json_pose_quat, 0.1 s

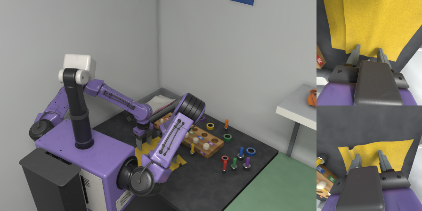R 426 -131 25, -1 1 -100, -96 28 1, 52. L 477 45 26, 0 0 -100, -96 27 0, 52. Base. Camera -561 -700 1159, 69 44 -57, 52 -85 -2
{"right": {"position": [0.426, -0.131, 0.025], "rotation": [0.002, 0.600, -0.800, -0.005], "gripper": 0.052}, "left": {"position": [0.477, 0.045, 0.026], "rotation": [0.001, -0.603, 0.798, 0.002], "gripper": 0.052}, "base": [0.000, 0.000, 0.000]}

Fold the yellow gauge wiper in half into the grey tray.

{"right": {"rotation": [0.000, 0.597, -0.803, -0.003]}, "left": {"position": [0.478, 0.044, 0.026], "rotation": [0.000, -0.599, 0.801, -0.001]}}
